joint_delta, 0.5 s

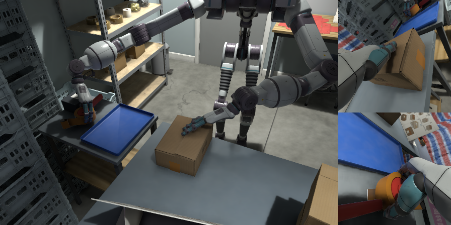R joints 72 58 -32 41 98 -65 -90, 763 -777 61, 20 -18 -96, 67 75 0, 98, tips 21 1 153, 30 120 154, 5 119 154. L joints 81 28 -70 91 59 -41 -8, 782 -88 64, 21 -14 -97, -44 87 -23, 35, tips 73 -128 92, 38 -177 120, 7 -189 126. Torso joints 450. Base. Camera 1673 34 913, -74 -26 -62, -29 96 -5

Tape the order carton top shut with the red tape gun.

R549549474616495441699485t502542497i499471501m500486500 L502497497494499490504496t499500500i499501501m500506506 B500500500
